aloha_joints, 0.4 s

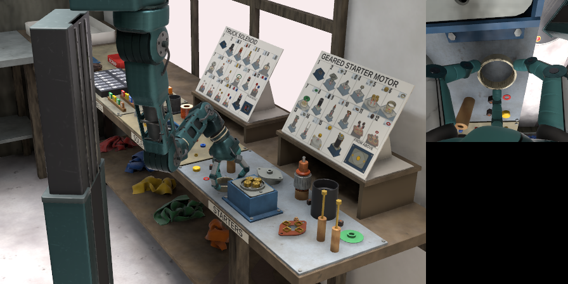R joints -71 8 95 -38 -88 -112, 266 325 23, 0 0 -100, -100 1 0, 62, tips 0 -38 146, 34 19 147, -35 20 149. Torso joints 788. Base. Camera 340 -1473 951, -6 91 -40, 100 6 0
[-1.232, 0.138, 1.652, -0.659, -1.533, -1.958, 0.42, 0.000, -0.038, 0.146, 0.034, 0.019, 0.147, -0.035, 0.020, 0.149, 0.788, 0.000, 0.000, 0.000]

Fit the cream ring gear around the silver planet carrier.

[-1.197, 0.163, 1.893, -0.661, -1.727, -2.139, 0.32, 0.000, -0.030, 0.144, 0.022, 0.012, 0.144, -0.022, 0.013, 0.146, 0.788, 0.000, 0.000, 0.000]
